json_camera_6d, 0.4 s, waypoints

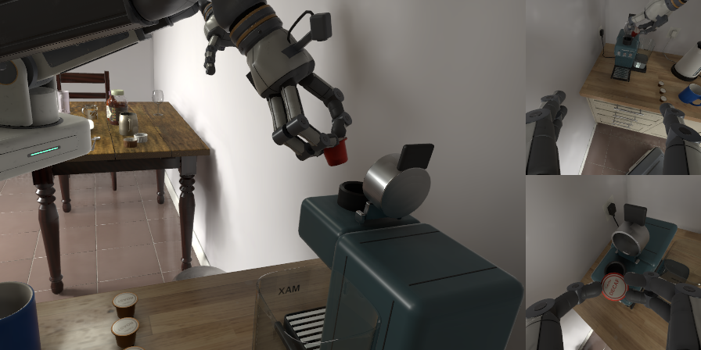R 87 -37 485, 58 81 7, -53 44 -73, 27, tips 0 -23 130, 12 21 130, -12 22 130. L -38 -213 814, 37 82 -43, -85 11 -52, 126, tips 0 75 145, 12 -74 147, -12 -74 147. Camera 423, 7 -94 -34
{"right": {"position": [0.087, -0.037, 0.485], "rotation": [0.621, -0.390, -0.680, -0.526, 0.436, -0.730], "gripper": 0.027, "thumb": [0.000, -0.023, 0.130], "index": [0.012, 0.021, 0.130], "middle": [-0.012, 0.022, 0.130]}, "left": {"position": [-0.038, -0.213, 0.814], "rotation": [0.384, -0.557, -0.736, -0.846, 0.108, -0.523], "gripper": 0.126, "thumb": [0.000, 0.075, 0.145], "index": [0.012, -0.074, 0.147], "middle": [-0.012, -0.074, 0.147]}}

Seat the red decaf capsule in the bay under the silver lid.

{"right": {"position": [0.109, -0.016, 0.486], "rotation": [0.621, -0.389, -0.680, -0.526, 0.436, -0.730], "gripper": 0.012, "thumb": [0.000, -0.015, 0.126], "index": [0.012, 0.016, 0.128], "middle": [-0.012, 0.017, 0.129]}, "left": {"position": [-0.038, -0.212, 0.814], "rotation": [0.383, -0.558, -0.736, -0.846, 0.109, -0.522], "gripper": 0.126, "thumb": [0.000, 0.075, 0.145], "index": [0.012, -0.074, 0.147], "middle": [-0.012, -0.074, 0.147]}}
